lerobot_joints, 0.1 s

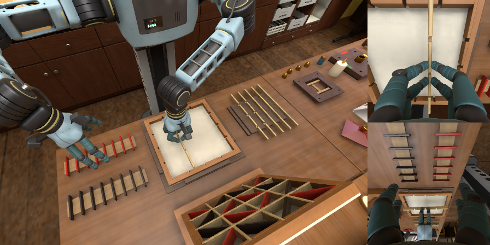R joints 123 78 -124 101 -68 81 20, 445 -354 172, 0 30 -95, -100 1 0, 112, tips 19 -66 131, 19 66 131, -19 66 131, -19 -66 131. L joints 92 -10 -109 62 -80 74 -20, 469 -105 69, 2 1 -100, -1 -100 -1, 0, tips 19 10 130, 19 -6 130, -19 -6 130, -19 10 130. Torso joints 679. Base. Camera 767 -214 622, -51 22 -83, 42 91 -1
{"right_j1.pos": 122.6, "right_j2.pos": 77.8, "right_j3.pos": -123.9, "right_j4.pos": 100.7, "right_j5.pos": -67.7, "right_j6.pos": 80.7, "right_j7.pos": 19.8, "right_grip.pos": 100, "right_thumb_x.pos": 18.6, "right_thumb_y.pos": -65.9, "right_thumb_z.pos": 131.2, "right_index_x.pos": 18.6, "right_index_y.pos": 65.7, "right_index_z.pos": 131.2, "right_middle_x.pos": -18.6, "right_middle_y.pos": 65.7, "right_middle_z.pos": 131.2, "right_ring_x.pos": -18.6, "right_ring_y.pos": -65.7, "right_ring_z.pos": 131.2, "left_j1.pos": 92.2, "left_j2.pos": -10.0, "left_j3.pos": -108.9, "left_j4.pos": 61.7, "left_j5.pos": -79.8, "left_j6.pos": 74.1, "left_j7.pos": -20.3, "left_grip.pos": 0, "left_thumb_x.pos": 18.6, "left_thumb_y.pos": 10.2, "left_thumb_z.pos": 130.1, "left_index_x.pos": 18.6, "left_index_y.pos": -5.7, "left_index_z.pos": 130.2, "left_middle_x.pos": -18.6, "left_middle_y.pos": -5.6, "left_middle_z.pos": 130.0, "left_ring_x.pos": -18.6, "left_ring_y.pos": 10.3, "left_ring_z.pos": 130.2, "t1.pos": 679.3, "forward.pos": 0.0, "left.pos": 0.0, "turn_left.pos": 0.0}

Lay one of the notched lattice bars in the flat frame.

{"right_j1.pos": 122.6, "right_j2.pos": 77.7, "right_j3.pos": -123.9, "right_j4.pos": 100.8, "right_j5.pos": -67.7, "right_j6.pos": 80.6, "right_j7.pos": 19.8, "right_grip.pos": 100, "right_thumb_x.pos": 18.6, "right_thumb_y.pos": -65.8, "right_thumb_z.pos": 131.2, "right_index_x.pos": 18.6, "right_index_y.pos": 65.7, "right_index_z.pos": 131.2, "right_middle_x.pos": -18.6, "right_middle_y.pos": 65.7, "right_middle_z.pos": 131.2, "right_ring_x.pos": -18.6, "right_ring_y.pos": -65.7, "right_ring_z.pos": 131.2, "left_j1.pos": 90.1, "left_j2.pos": -14.4, "left_j3.pos": -109.2, "left_j4.pos": 55.9, "left_j5.pos": -80.3, "left_j6.pos": 73.6, "left_j7.pos": -21.3, "left_grip.pos": 0, "left_thumb_x.pos": 18.6, "left_thumb_y.pos": -9.8, "left_thumb_z.pos": 119.1, "left_index_x.pos": 18.6, "left_index_y.pos": 25.3, "left_index_z.pos": 108.2, "left_middle_x.pos": -18.6, "left_middle_y.pos": 24.4, "left_middle_z.pos": 109.0, "left_ring_x.pos": -18.6, "left_ring_y.pos": -19.7, "left_ring_z.pos": 111.2, "t1.pos": 679.3, "forward.pos": 0.0, "left.pos": 0.0, "turn_left.pos": 0.0}
